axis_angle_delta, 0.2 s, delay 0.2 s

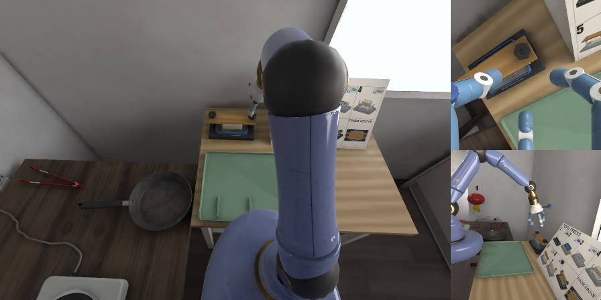R 595 50 226, 35 3 -94, -83 -45 -33, 59, tips 0 -38 147, 33 19 147, -33 19 147. Base. Camera 11 153 774, 56 2 -83, 3 -100 0

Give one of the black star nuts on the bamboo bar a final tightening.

done
